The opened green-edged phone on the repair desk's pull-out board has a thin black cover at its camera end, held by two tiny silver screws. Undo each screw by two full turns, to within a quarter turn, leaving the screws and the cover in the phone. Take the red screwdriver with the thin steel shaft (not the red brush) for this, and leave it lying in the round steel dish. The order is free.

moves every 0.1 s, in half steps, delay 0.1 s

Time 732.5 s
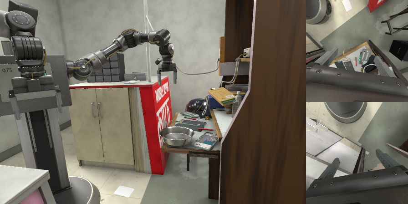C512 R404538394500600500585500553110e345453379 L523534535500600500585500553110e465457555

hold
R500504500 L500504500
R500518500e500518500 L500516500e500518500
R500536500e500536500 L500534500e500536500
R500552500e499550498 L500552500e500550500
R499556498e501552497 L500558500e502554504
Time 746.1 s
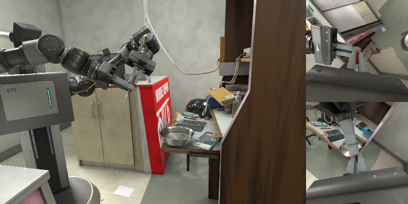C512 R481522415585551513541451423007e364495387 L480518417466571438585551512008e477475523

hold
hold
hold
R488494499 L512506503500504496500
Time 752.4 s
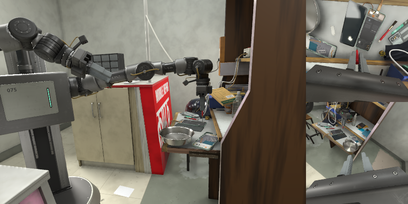C512 R462511412585552513541451423028e349486375 L562562471500600500539500592008e491508493

L498514501e498492496
Le498492496
L500514500
hold
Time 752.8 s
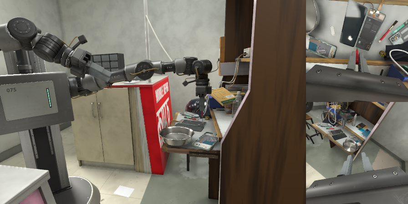C512 R461511412585551513541451423028e349486375 L562562471501600500539500592008e491507492

hold
hold
L501504502
L501494502
hold
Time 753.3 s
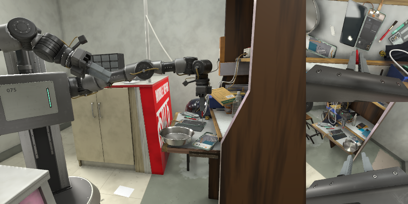C512 R462511412585551513541451423028e349486375 L562562470501600500539500592008e491507492

hold
hold
L500500500
L500504500
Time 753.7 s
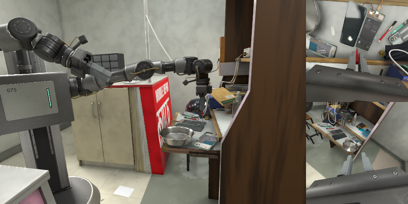C512 R462511412585551513541451423028e349486375 L562561471500600500539500592008e491507492

L500506500
L498510501
L498516501
hold
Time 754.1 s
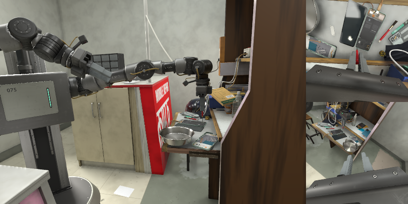C512 R462511412585551513541451423028e349486375 L562562471501600500539500592008e491507492

L500516500
hold
hold
L500516500499472503500
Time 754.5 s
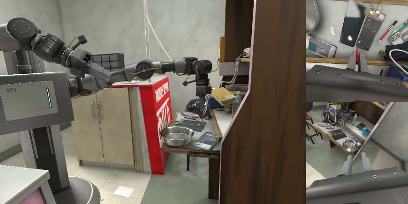C512 R462511412585551513541451423028e349486375 L562562471501600500539499592008e491507492

L500516500499440503500
L500516500499406503500
L500516500499388503500
L500516500499378503500
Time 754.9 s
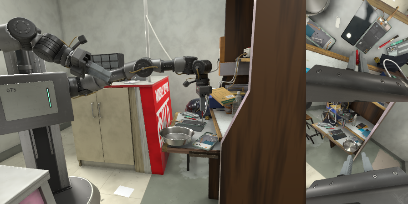C512 R461511412585551513541451423028e349486375 L562562470501600500498500600008e490504491

L500516500499374503500
L501516502499372503500
L501516502499372503500
L501516502499370503500
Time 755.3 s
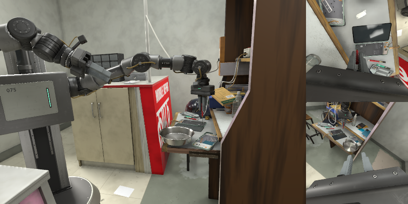C512 R461511412585551513541451423028e349486375 L562562470501600500419501559008e487496488

L500516500499372503500
L500516500499374503500
L501516502499372503500
L501516502499372503500
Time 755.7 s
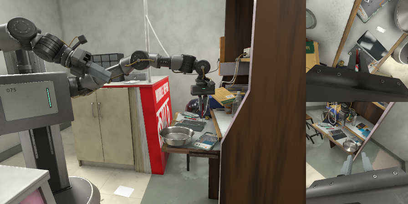C512 R462511412585551513541451423028e349486375 L562562470501600500400501490008e487495486

L501516502501372502500
L501516502501372502500e503526483
L501516502501372502500e504528485
L499516503499370503500e501522488
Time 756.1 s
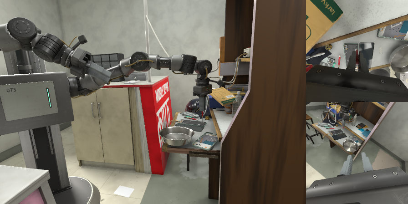C512 R461511412585551513541451423028e349486375 L562562470501600500440501420008e487497484

L499516503499372503500e503512497
L499516503499372503500e502508499
L501516502501374502500e502508499
L500516500501372502500e502506499
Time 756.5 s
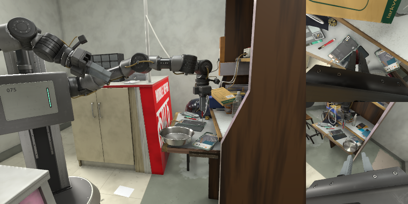C512 R462511412585551513541451423028e349486375 L562562471501600499519499402008e487499483

L500516500501372502500e501506497
L501516502499372503500e501504502
L501516502499372503500e500506500
L501516502499372503500e500506500
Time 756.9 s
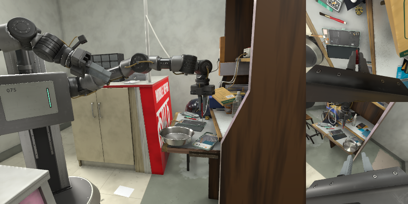C512 R461511412585551513541451423028e349486375 L562562471501600500586499448008e487499483

L501516502501372502500e499504498
L501516502501374502500e503506501
L501516502499372503500e501504502
L501516502499374503500e502504504
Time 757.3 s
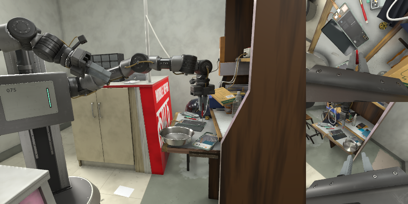C512 R461511412585551513541451423028e349486375 L562562471501600500593499538008e487499483

L500516500501376502500e502506499
L500516500501390502500e501508497
L500516500501410502500
L501516502498446501500
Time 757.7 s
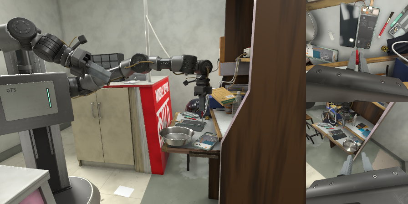C512 R461511412585551513541451423028e349486375 L562562470501600500545499589008e487500482

hold
hold
L501516502501500502500
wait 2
L501504502
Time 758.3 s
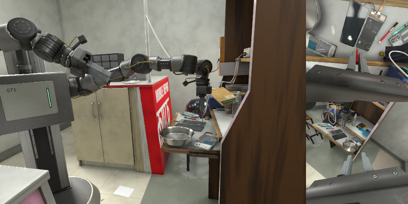C512 R461511412585551513541451423028e349486375 L562562471501600500536500593008e487500482

L501494502
L501492502
L500492500500504500500
L497496499500528500500
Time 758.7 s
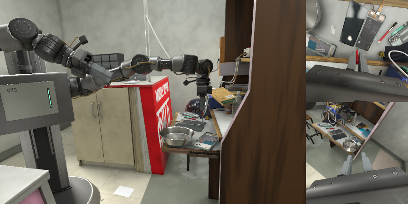C512 R462511412585552513541452423028e349486375 L562561471500600500536500593008e487500482

L499498498500558500500
L500500500500588500500
L500500500500610500500
L498500501500622500500
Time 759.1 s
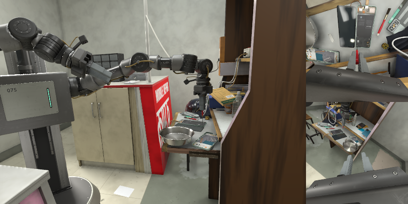C512 R462511412585552513541451423028e349486375 L562561471500600500577500564008e487497484

L500498500500626500500
L500498500499624498500
L500500500500624500500
L500498500498626501500
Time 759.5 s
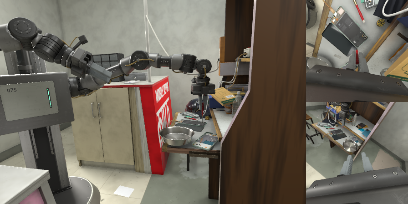C512 R462511412585552513541451423028e349486375 L562561471500600500600500496008e486495486

L498500501500626500500
L500500500498624501500
L500500500500626500500e511524515
L500500500500624500500
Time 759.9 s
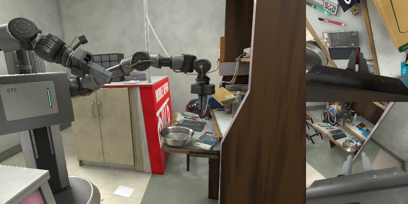C512 R462511412585551513541451423028e349486375 L562561471500600500564500424008e487495488

L498500501500626500500
L498500501498624501500
L498500501498626501500e512532512
L500500500498626501500e506520508
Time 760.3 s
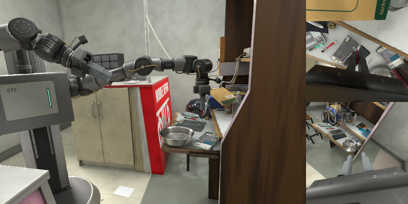C512 R462511412585552513541451423028e349486375 L562561471500600500477500403008e490503491

L499500498500624500500e503508501
L499498498500626500500e500502500
L500498500500626500500e500500500
R498500501 L498498501500628500500e500500500
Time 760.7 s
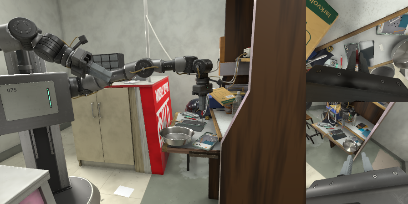C512 R462511412585551513541451423028e349486375 L562561471500600500418500443008e490504492

L500500500500626500500e500500500
L500500500500626500500e500500500
L500498500500626500500e500500500
L498500501500626500500e501504502
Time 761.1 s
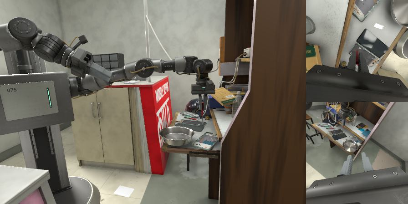C512 R462511412585551513541451423028e349486375 L562561471500600500402500521008e490504492

L498500501500626500500e500500500
L500500500500624500500e500500500
L500498500500626500500e500500500
L499498498500628500500e500502500
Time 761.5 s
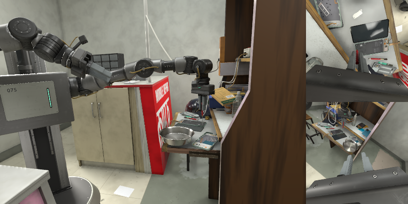C512 R462511412585552513541451423028e349486375 L562561471500600500450500586008e490504492

L498500501500624500500e502502499
L498500501500608500500
L500500500500586500500
L500502500500552500500
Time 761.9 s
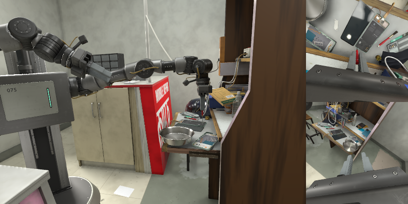C512 R462511412585551513541451423028e349486375 L562561471500600500523500597008e491505492

L500504500
hold
L497504499
L498510501
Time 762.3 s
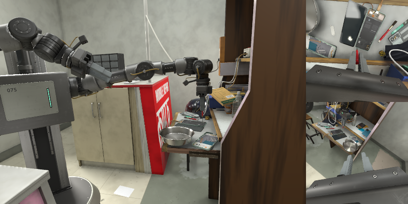C512 R462511412585551513541451423028e349486375 L562562471500600500539500592008e491508493

L500516500
L501516502
hold
hold
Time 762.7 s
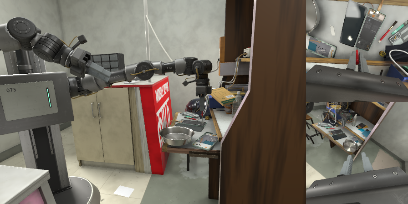C512 R461511412585551513541451423028e349486375 L562562471501600500539500592008e491508492

L503504501
L501494502
L500494500
hold
L499498498
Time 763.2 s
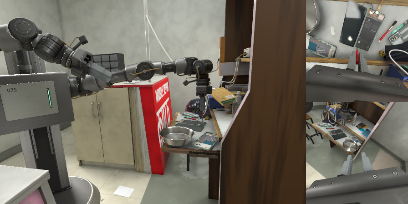C512 R462511412585552513541452423028e349486375 L562562471500600500538500592008e491508493

L499500498
L500504500
L500506500
L500510500
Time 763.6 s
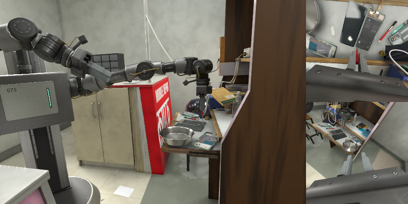C512 R462511412585552513541451423028e349486375 L562562471500600500538500592008e491508492

L500514500
L500516500e499500498
Le499498498
L501516502
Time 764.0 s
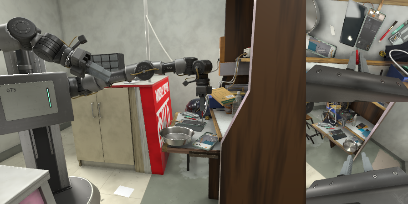C512 R461511412585551513541451423028e349486375 L562562471501600500538500592008e491508492

hold
hold
L501516502501472502500
L503516501501442502500
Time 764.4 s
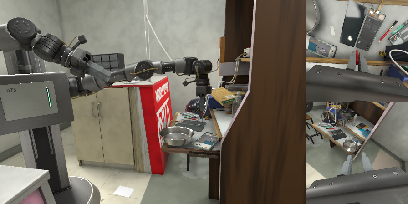C512 R461511412585551513541451423028e349486375 L562562471501600500539500592008e491507492

L503516501499408503500
L501516502499388503500
L501516502498374501500
L501516502501372502500
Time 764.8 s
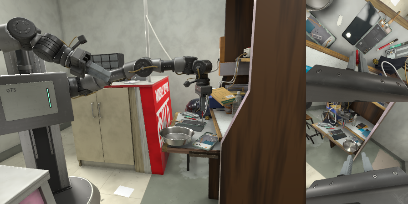C512 R461511412585551513541451423028e349486375 L562562471501600500488500599008e490503491

L501516502501372502500
L502516504499372503500
L502516504498372501500
L502516504499372503500
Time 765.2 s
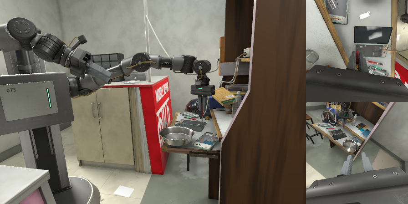C512 R461511412585551513541451423028e349486375 L562562470501600500413501550008e487496488

L501516502501372502500
L501516502501372502500
L501516502501372502500
L502516504499372503500
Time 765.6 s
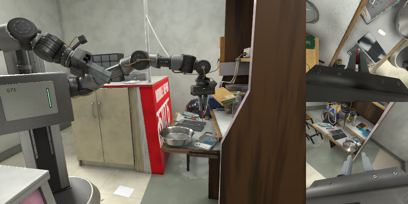C512 R461511412585551513541451423028e349486375 L562562470501600500402501480008e486495486

L502516504499372503500e506530484
L499516503501374502500e506528484
L499516503501372502500e504520489
L499516503501372502500e503512497
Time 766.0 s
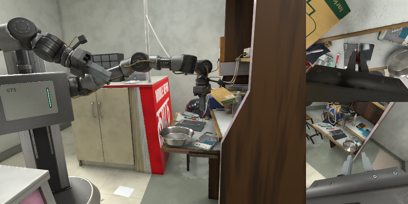C512 R461511412585551513541451423028e349486375 L562562470501600500449500414008e487499483

L499516503499372503500e505510502
L499516503499372503500e503506501
L499516503500372504500e503508501
L499516503500372504500e503508501
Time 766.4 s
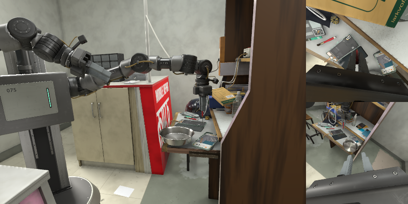C512 R461511412585551513541451423028e349486375 L562562471501600500529499404008e487499483

L499516503500372504500e503508501
L499516503499372503500e499506498
L499516503501372502500e502506499
L500516500501372502500e502506499
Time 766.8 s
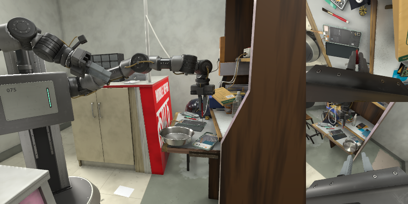C512 R461511412585551513541451423028e349486375 L562562471501600500594499467008e487499483

L501516502499372503500e503508501
L501516502499372503500e500506500
L501516502499372503500e503506503
L501516502499376503500e501504502
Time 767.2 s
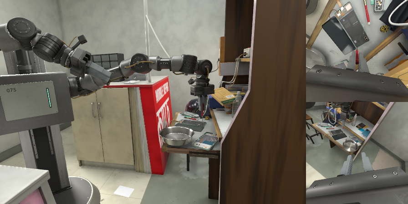C512 R461511412585551513541451423028e349486375 L562562471501600500592499538008e487500483

L501516502501390502500e502508499
L501516502501412502500
L501516502501448502500
hold
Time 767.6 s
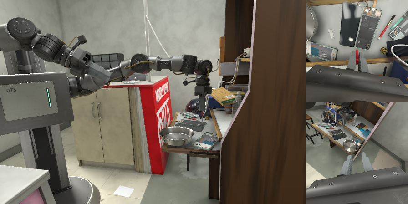C512 R461511412585551513541451423028e349486375 L562562471501600500545500589008e487500482

L501516502
L501516502501498502500
hold
hold
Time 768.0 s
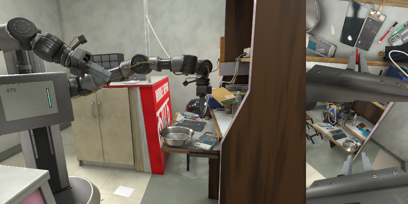C512 R461511412585551513541451423028e349486375 L562562471501600500536500593008e487501482

L501504502
L501494502
L501492502
L500494500500504500500
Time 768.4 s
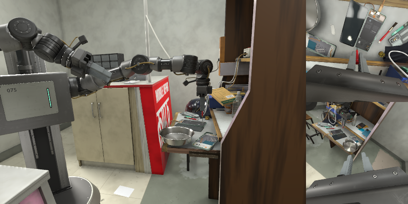C512 R462511412585552513541452423028e349486375 L562562471500600500535500594008e487501482

L497496499500528500500
L499498498500558500500
L500500500500590500500
L500500500500610500500
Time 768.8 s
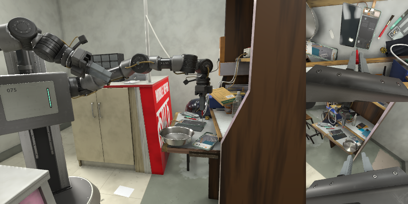C512 R462511412585552513541451423028e349486375 L562561471500600501563500577008e487498483

L500498500500622500500
L499498498498626501500
L500498500498626501500
L500500500498626501500
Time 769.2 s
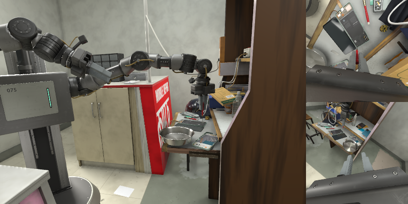C512 R462511412585551513541451423028e349486375 L562561470500600500599500516008e487496485

L500500500499624498500
L500500500499624498500
L498498501500624500500
L498500501500624500500e512526517
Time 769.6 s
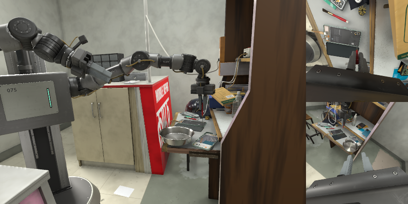C512 R462511412585551513541451423028e349486375 L562561470500600500579500438008e487495487

L500500500500626500500
L500500500498624501500
L498500501499624503500
L498500501500624500500e509526511
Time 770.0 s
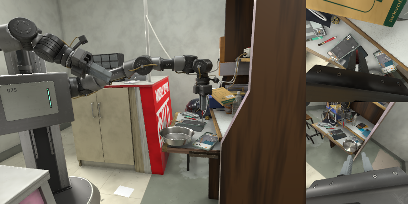C512 R462511412585552513541451423028e349486375 L562561470500600500498500400008e490503491

L498500501500626500500e504512505
L500498500500626500500e500500500
L500498500500626500500e500502500
L500500500500626500500e500500500
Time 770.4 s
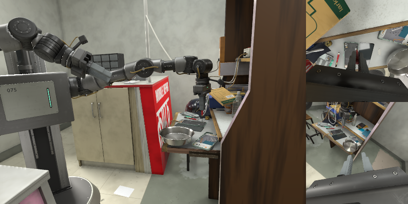C512 R462511412585551513541451423028e349486375 L562561471500600500432500427008e490504492

L500500500500626500500e500500500
L500500500500626500500e500500500
L500498500500626500500e500500500
L499498498500626500500e500500500
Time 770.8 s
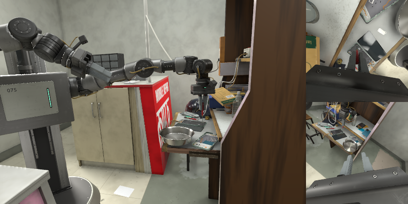C512 R462511412585552513541451423028e349486375 L562561471500600500400500501008e490504492

L499498498500626500500e500500500
L498500501500626500500e502502499
L498500501500626500500e501502502
L498500501500626500500e501502502
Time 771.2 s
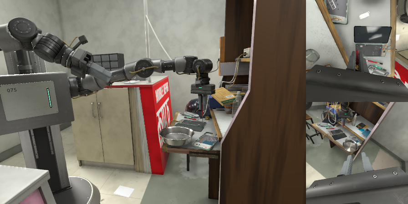C512 R462511412585552513541451423028e349486375 L562561471500600500433500574008e490504492

L500500500500626500500e500502500
L500500500500624500500e502504499
L500500500500608500500
L500498500500586500500
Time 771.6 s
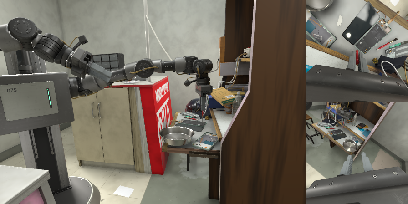C512 R462511412585552513541451423028e349486375 L562561471500600500509500600008e490505492

L498502501500552500500
hold
L497504499
L500504500
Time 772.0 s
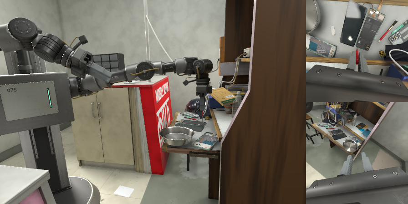C512 R462511412585552513541451423028e349486375 L562561471500600500539500592008e491508493

L500512500
L501516502e499498498
L501516502
hold
